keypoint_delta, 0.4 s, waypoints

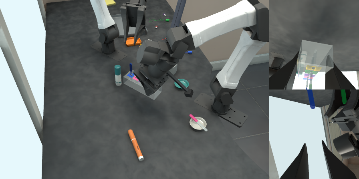R -18 517 782, -23 33 -92, 97 1 -24, 30. L 62 671 697, -40 84 37, -61 6 -79, 50. Camera 768, 0 69 72, 100 1 0

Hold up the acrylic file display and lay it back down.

R500500501496498501505498499 L519544529521504524528509490
